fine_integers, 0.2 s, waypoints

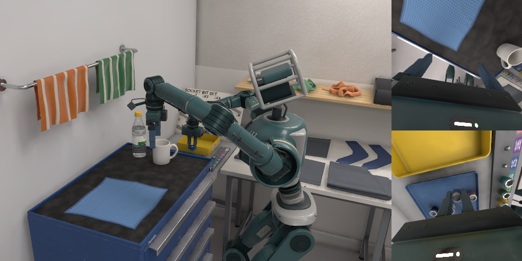R 400 -480 69, 0 0 -100, -95 30 0, 21. L 493 156 384, 0 0 -100, 0 -100 0, 110. Base. Camera 254 1513 973, 6 -93 -37, -100 -7 2
40021,-48032,6912,-18600,25255,-1,2068,49308,15577,38433,31414,2,5,11000,0,0,0

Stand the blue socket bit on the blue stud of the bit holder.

37985,-47746,9449,-18685,25217,19,0,49295,15586,38435,31414,2,10,11000,-1,-5,-4
